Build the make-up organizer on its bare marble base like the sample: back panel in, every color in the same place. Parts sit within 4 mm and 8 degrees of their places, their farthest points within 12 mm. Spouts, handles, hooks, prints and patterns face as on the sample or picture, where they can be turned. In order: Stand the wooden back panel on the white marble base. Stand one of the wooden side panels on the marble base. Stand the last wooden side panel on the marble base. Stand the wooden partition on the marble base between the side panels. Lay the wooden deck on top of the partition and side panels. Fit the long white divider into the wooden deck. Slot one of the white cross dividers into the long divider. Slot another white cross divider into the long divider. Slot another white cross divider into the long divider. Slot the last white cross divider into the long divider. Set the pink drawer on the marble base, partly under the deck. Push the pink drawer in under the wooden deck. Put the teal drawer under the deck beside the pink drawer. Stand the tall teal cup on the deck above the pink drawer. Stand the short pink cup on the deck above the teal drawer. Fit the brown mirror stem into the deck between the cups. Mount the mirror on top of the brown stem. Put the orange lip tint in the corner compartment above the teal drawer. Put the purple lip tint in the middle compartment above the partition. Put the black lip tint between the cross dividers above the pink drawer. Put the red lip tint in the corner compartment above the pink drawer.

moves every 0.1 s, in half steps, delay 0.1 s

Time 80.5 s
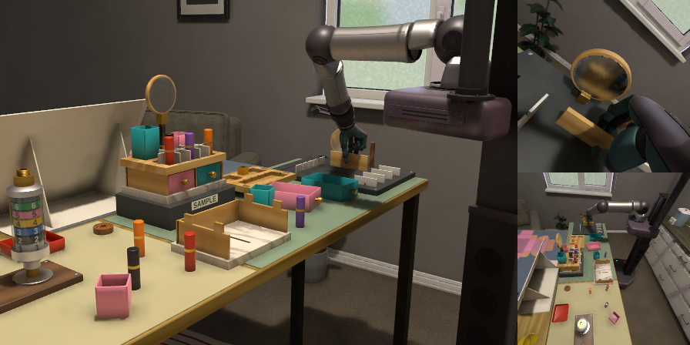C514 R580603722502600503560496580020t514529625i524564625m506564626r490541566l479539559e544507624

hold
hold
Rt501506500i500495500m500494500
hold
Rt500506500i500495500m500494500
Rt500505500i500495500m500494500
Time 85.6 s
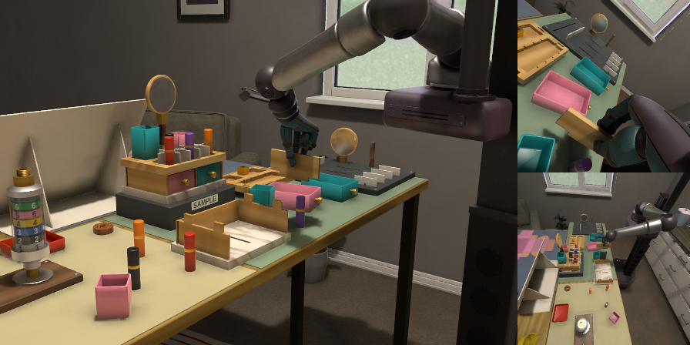C514 R520576585503600504560495580001t515538624i524554625m506554626r490543556l478541551e562489502

R409494392
R408500393
R410510395
R412522397500500500500e476540514
R417542401
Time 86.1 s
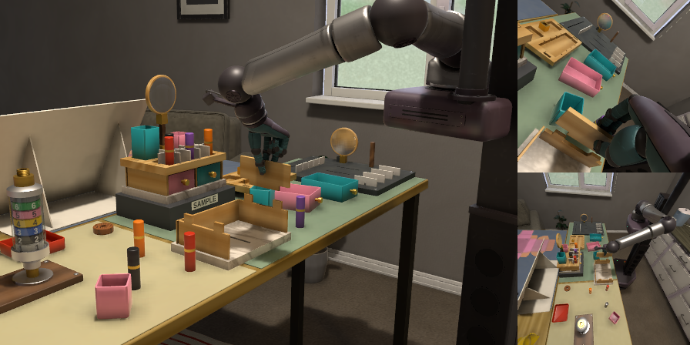C514 R501577563503600504560495580001t515538624i524554625m506554626r490543556l478541551e560494503

R423562410
R439580427
R457592449
R478588471t503517494
R491576486
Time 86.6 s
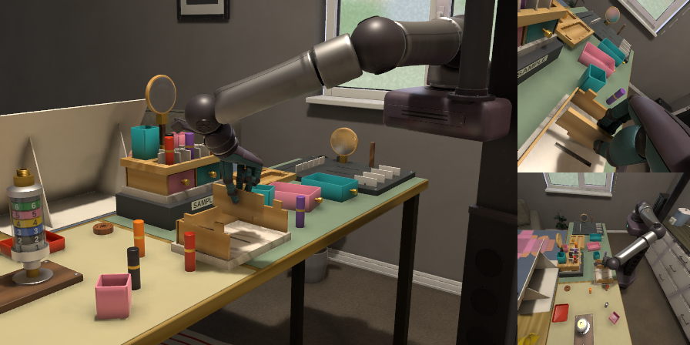C514 R489590549503600504560495579001t515538624i524554625m506554626r490543556l478541551e554504508

R497548494
hold
hold
hold
hold
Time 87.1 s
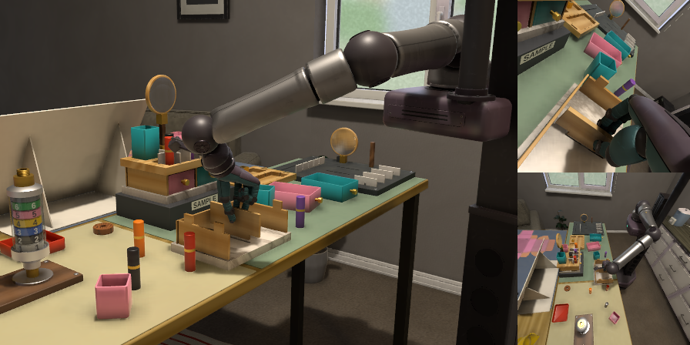C514 R488599548503600504560495580001t515538624i524554625m506554626r490543556l478541551e551511510

hold
R503502503497500500500
R503506506496500499500
R503506506496500499500
R502506504
R501506501
R501506501
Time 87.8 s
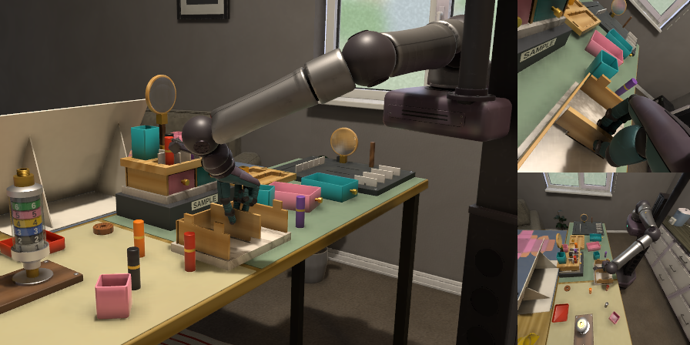C514 R488600548504600502560497580001t515538624i524554625m506554626r490543556l478541551e550511511

R501508501
R503510500
R503512500
R503512500e500516503
R501514501
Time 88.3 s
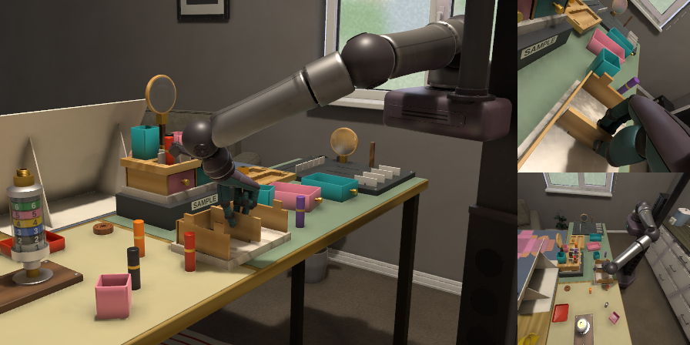C514 R488602548503600502560497580001t515538624i524554625m506554626r490543556l478541551e550512512

R501514501
hold
hold
hold
Rt502513495i498493497m500494497
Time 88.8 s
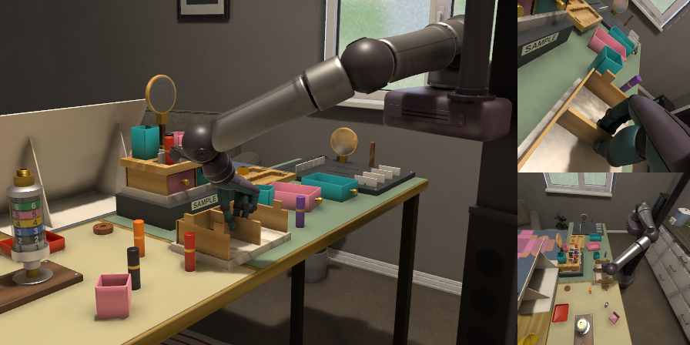C514 R488603548503600502560497580001t515538624i524554625m506554626r490543556l478541551e550514512

R501496501t501505499i499498499m500498499
R503480503t500499500i500501500m500501500
R503458503t500497500i500503500m500503500
R501436501t500495500i500505500m500505500
R503428500t500493499i500508500m500509499r500500503l500499502
R503446500t500495500i500506500m500507500r500499504l500498505
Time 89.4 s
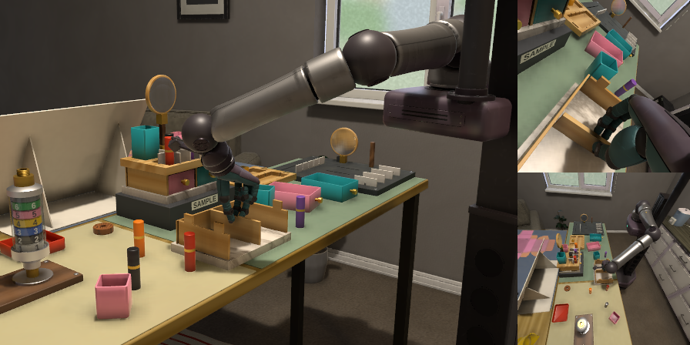C514 R488595548503600502560497580013t515532624i524560625m507560626r490543557l478541552e551508510

R503470500m500504500r500498507l500499504
Rr500499504
Rr500501503l501500502
Rt500501500r500500502
Rr500500502
Rt500499500i500502501l500500501
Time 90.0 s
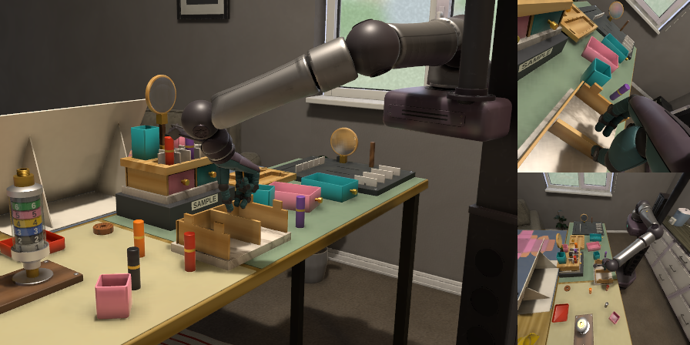C514 R488592548503600502560497580019t515530625i524563625m507564626r490541564l479540557e552506510

Rt500490502i500513503m500506501r500500503l500500502
Rt499475502i499526503m499519503r499501527l502495512
Rt500467500i498535499m498534501r497525552l500507538
Rt500468497i497526497m498534499r495551552l495539548
Ri498516496r498563529l490566531
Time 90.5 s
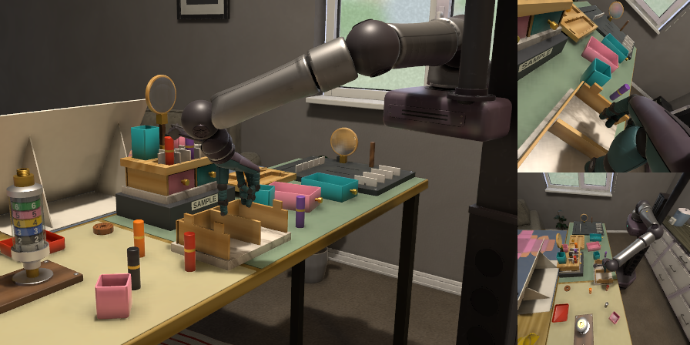C514 R488592548503600502560497580085t515497626i522599626m505596628r487562616l478546597e552506510

Ri499507498m499511498l493552509
Rr502518498l498527495
Rr501506498l501511495
R503488506t500501500i500499500m500499499r500501499l501505497
R503470514500498500500m500498500e504490496
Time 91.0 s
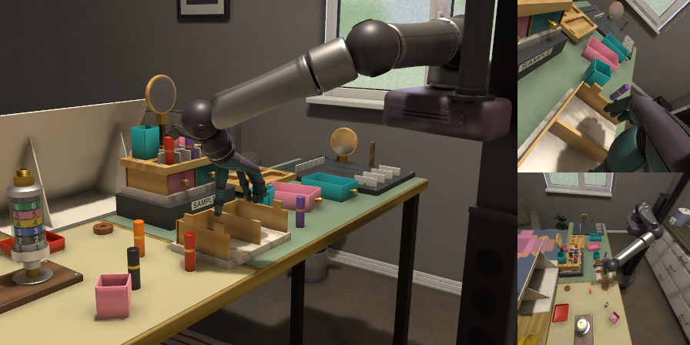C514 R488592548504600502560497580096t515488623i521605624m504606625r488605622l472602604e552506510

R503454535500492500500
R503448565499484501500
R504452590499474501500
R506460609499464501500
R506470617499458501500
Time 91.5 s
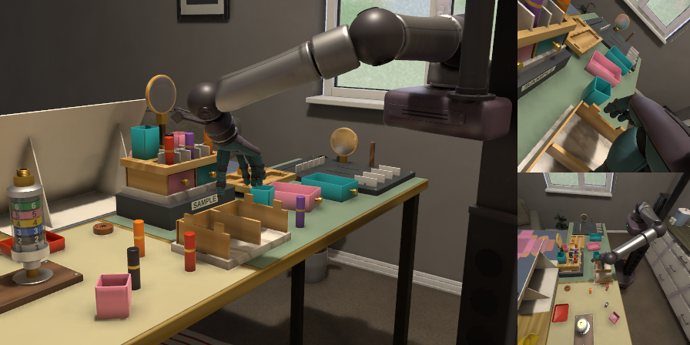C514 R488583561503600501550498587096t515489623i521604624m504604626r487605622l473600605e553499508

R505478622499454501500e500474503
R505484624499454501500e495478509
R505488624501454501500
R505492624501454501500
R505494624500454503500
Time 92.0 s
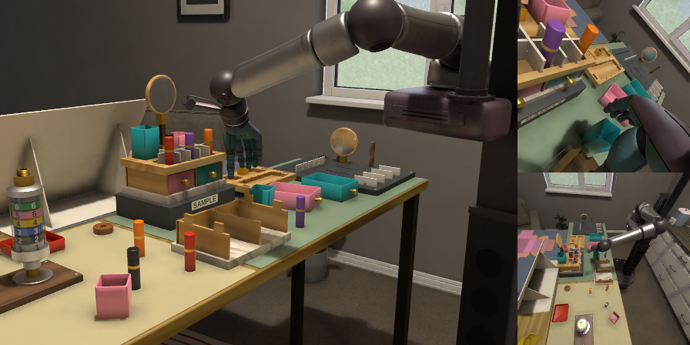C514 R488580584502600500523499597096t515489623i521604624m504604626r487605622l473600605e552495510

R506496626499454501500
R505494624499454501500
R505496624499454501500
R505496624499454501500
R505496624499454501500
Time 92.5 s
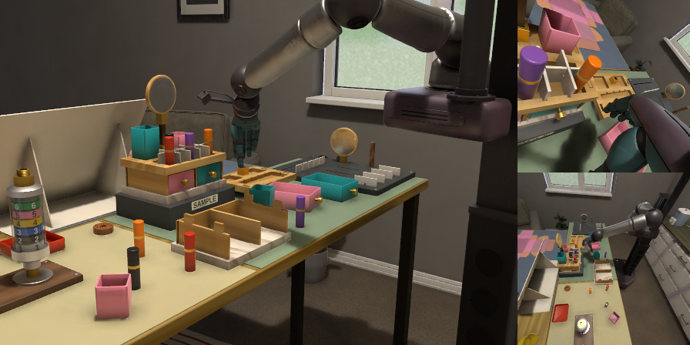C514 R489579609501600499490501599096t515489623i521604624m504604626r487605622l473600605e544485521

R506496623499454501500
R506494623499454501500
R506494623499454501500
R506494623499454501500
R503496623499452501500
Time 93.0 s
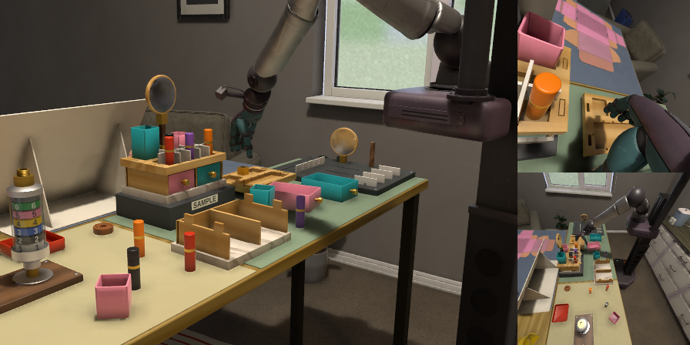C514 R490579637502600498455503590096t515489623i521604624m504604626r487605622l473600604e536463562

R503500623499452501500
R503506623500454503500
R503514623500454503500
R503528623499456501500
R506544614499462501500
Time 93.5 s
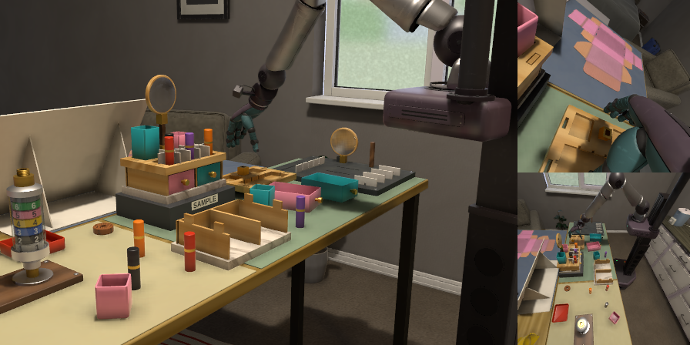C514 R489582662503600498429503570096t515489623i521604624m504604626r487605622l473600604e548459608

R507564596499472501500
R507576569499482501500
R506576538
R503560517
hold
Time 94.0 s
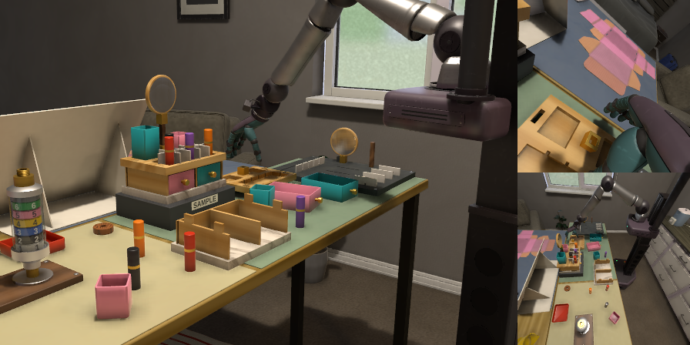C514 R490594675503600498420504560096t515489623i521604624m504604626r487605622l473601604e556471628

hold
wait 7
Rl499502499
hold
hold
hold
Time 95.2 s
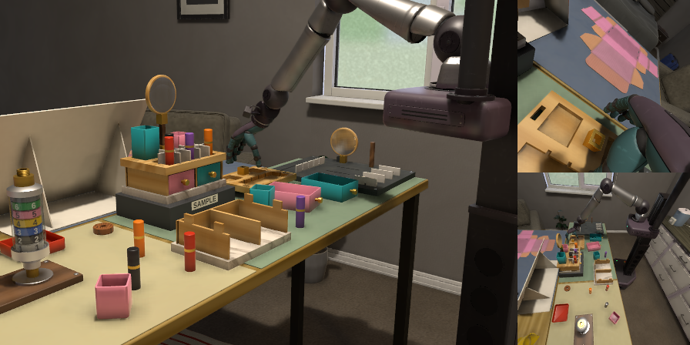C514 R490597676503600498420504560096t515489623i521604624m504604626r487605622l472602603e556474630

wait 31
R503504500
R503524500
R504546498
R504558498
R503552500
R501536499
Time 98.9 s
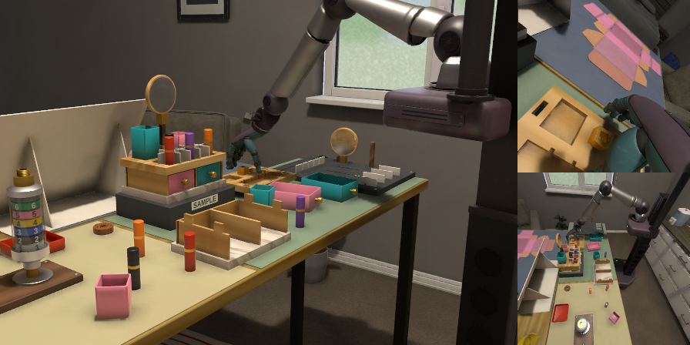C514 R490604676503600498420504560096t515489623i521604624m504604626r487605622l472603603e555481632

hold
R501504499
hold
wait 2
Rt500507501i500495501m500496499r500495500l500496502
Rt500509501i500492501m500496500
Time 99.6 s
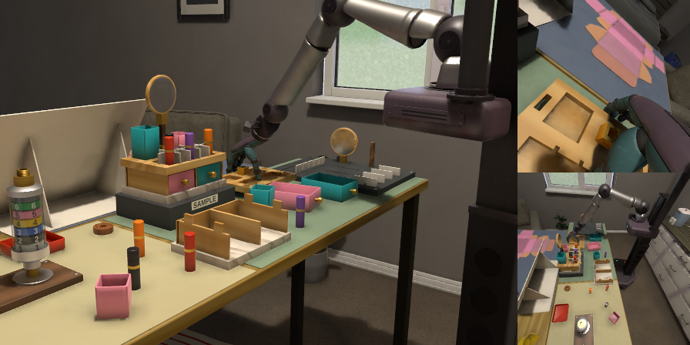C514 R490608675503600498420503560096t515490623i521604624m504604626r487605622l472602603e555483632

Rt500508501m500495500r500495500l500496502
Rt500506500i500495500m500494500r500495500l500495502
Rt500501500i499500500r500495500l500495502
Rm500495500r500495500l500495502
Rt500512501i500493501m500498500r500499500l500501500
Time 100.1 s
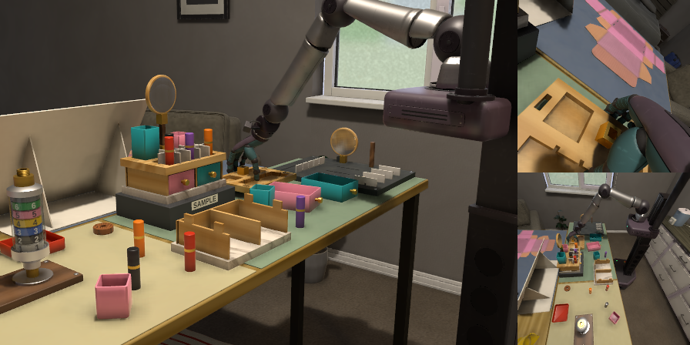C514 R490608675503600498420504560086t515496624i521597625m504597625r487597621l473591609e555483632

Rt501527500i500487501m500495500r500498500
Rt501539498i500482501m500492500r500496500
R503490500t501537498
R503482500i500480501m500490500r501494501l500501500
R503472500m500489500
R503466500
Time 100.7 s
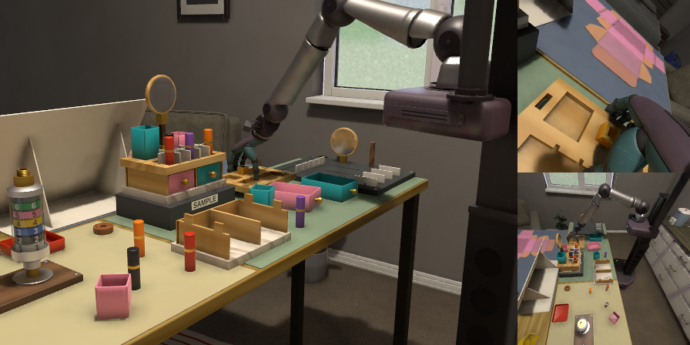C514 R490607675503600498420504560082t515500624i521596625m504597625r487596621l473591608e555482632

R503470500
hold
hold
hold
hold
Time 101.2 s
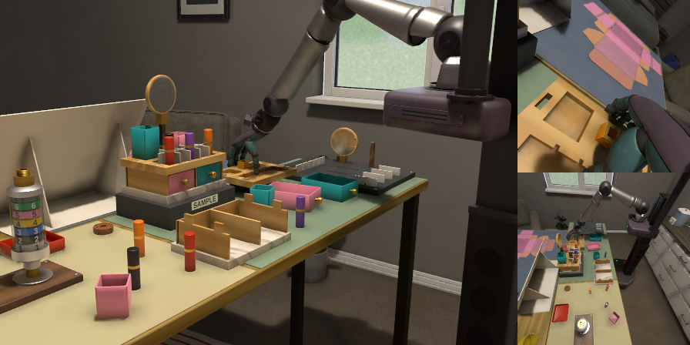C514 R490603675503600498420503560082t515500624i521596625m504596625r488596622l473592608e555479632

R501470499
R501442499
R504408493
R506388484
R510374471
R514372456500500497500
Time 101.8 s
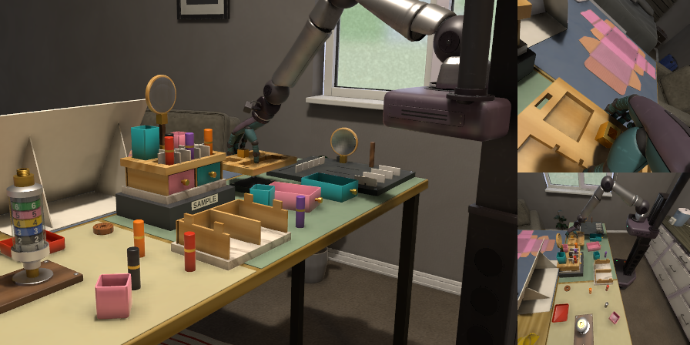C514 R490589674502600498420503560082t515500624i521596625m504596625r488596622l473592608e558465627

R521380433
R526396413
R533420394
R535446380
R539472370
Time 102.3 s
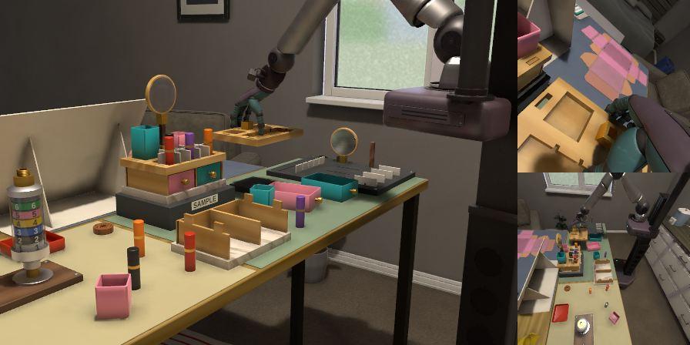C514 R495567658503600498420503560082t515500624i521596625m504596625r488596622l473592608e562444609

R537490366
R534502363
R527506362501500499500
R520508361
R510510359
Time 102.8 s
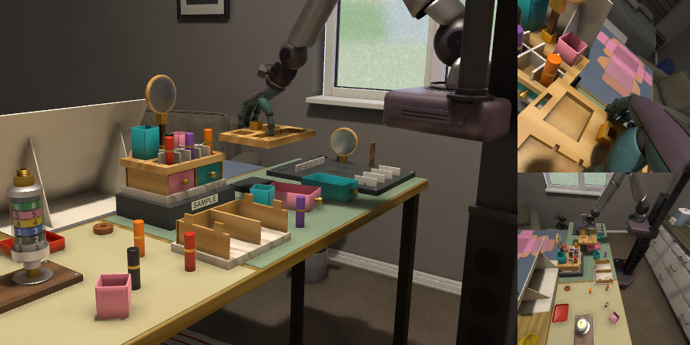C514 R501566630503600499420504560082t515500624i521596625m504596625r488596622l473592608e559437588

R499510360
R490510360
R480510362
R472510362t499535497i499480501m501490500r500495500
R462510364500500497500
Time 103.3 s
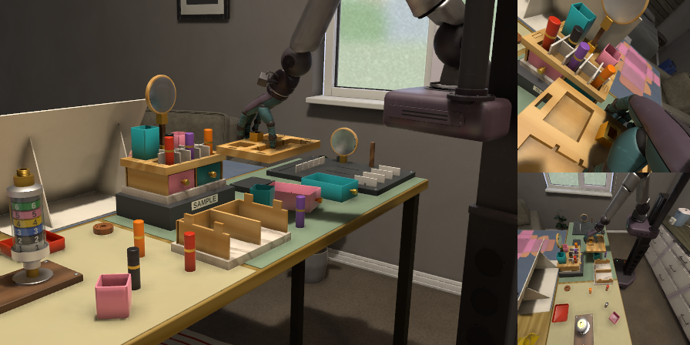C514 R500569605504600499420503560082t515500624i521596625m504596625r488596622l473592608e555438565

R452510366
R445510368
R443514371
R443522373e528602343
R444532378e528612360
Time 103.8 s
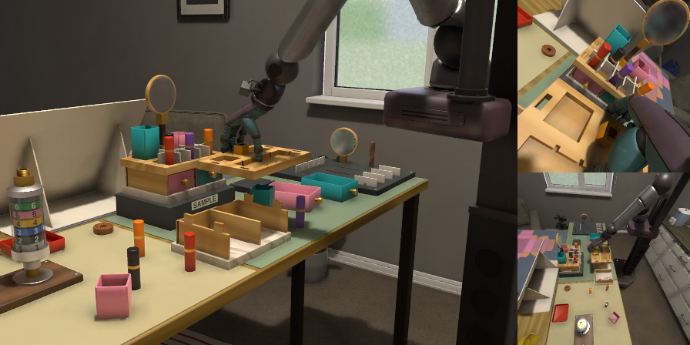C514 R489572575505600499420505560082t515500624i521596625m504597625r487597621l473592608e558454525

R450548389e521614389
R460560408e511606420
R474566440e498588452
R486562468e491566475
R495542487e490540490
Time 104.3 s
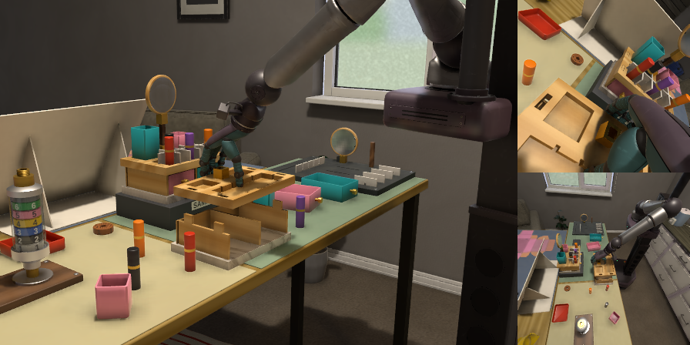C514 R480582557505600499420504560082t515500624i521596625m504597625r487597621l473592608e560472510

R500520497500500500500e491522498
R503506500e499504499
Re496504502
hold
hold
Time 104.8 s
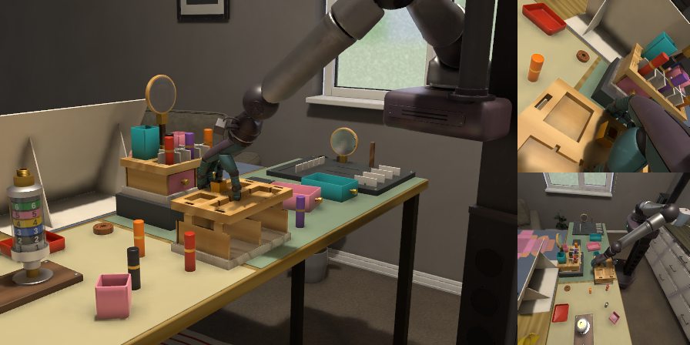C514 R479587555505600500420504560082t515500624i521596625m504597625r487597621l473592608e559476508

hold
R501500501500502500500
R500502500
R500506500t501535498m500489500r501494501
R501508501
R501508501
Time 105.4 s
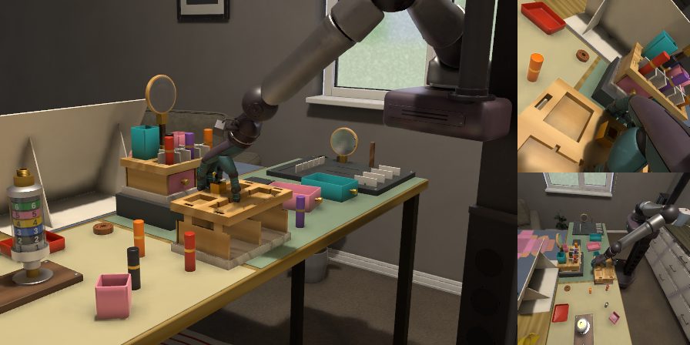C514 R479589555505600500421504561082t515500624i521596625m504597625r488597622l473592608e559478508

hold
R501500499
R501500499
hold
R500502500499500501500
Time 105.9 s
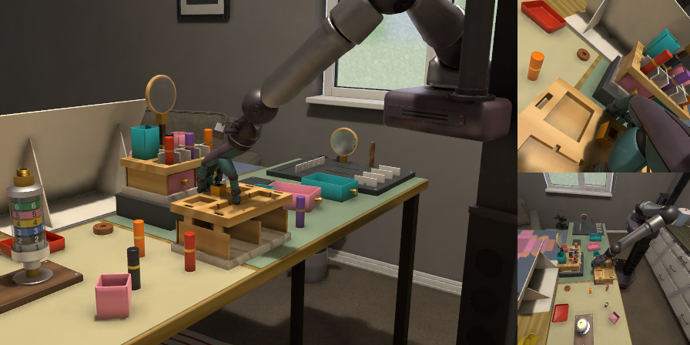C514 R479590555505600500421504561082t515500624i521596625m504597625r488596622l473592608e558479508

R501502501497502503500
R501504501
R503506503497500503500
R501508501497500503500
R501510501
